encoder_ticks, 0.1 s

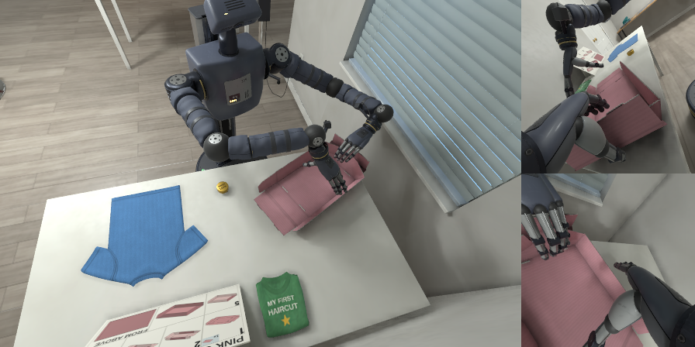R joints 93 5 -85 72 72 -73 42, 602 90 896, -11 -6 -99, 88 46 -13, 96, tips 22 -31 114, 25 133 108, 4 149 106, -16 135 107, -37 120 89. L joints 49 51 -30 80 110 -88 -64, 546 279 857, 4 -29 -96, -12 95 -29, 85, tips 15 4 125, 21 -95 126, 4 -96 125, -12 -97 121, -28 -97 106. Torso joints 552. Base. Camera 856 -403 1677, -42 32 -85, 54 84 5
3104,2107,1084,2868,2863,1213,2520,96,22,-31,114,25,133,108,4,149,106,-16,135,107,-37,120,89,2608,2623,1706,2954,3296,1052,1315,85,15,4,125,21,-95,126,4,-96,125,-12,-97,121,-28,-97,106,552,0,0,2048

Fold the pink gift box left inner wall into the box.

3117,2120,1066,2939,2883,1165,2614,96,21,-32,114,25,135,107,4,149,106,-16,135,107,-37,120,89,2629,2631,1730,2928,3338,1018,1309,71,15,0,125,21,-83,126,4,-84,125,-12,-85,121,-28,-91,109,549,0,0,2048
